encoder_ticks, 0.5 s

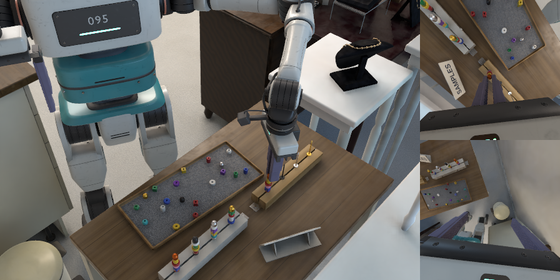R joints 142 36 -114 89 -50 101 -132, 425 -200 384, 0 0 -100, 0 -100 0, 128. L joints 101 53 -110 87 -83 80 -64, 507 337 98, 0 0 -100, -99 11 0, 12. Torso joints 389. Camera 1153 -35 966, -66 21 -72, 30 95 0
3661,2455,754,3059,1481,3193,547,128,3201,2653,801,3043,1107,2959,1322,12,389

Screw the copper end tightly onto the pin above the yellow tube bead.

3660,2454,754,3058,1481,3193,546,128,3172,2646,835,3031,1093,2969,790,8,389
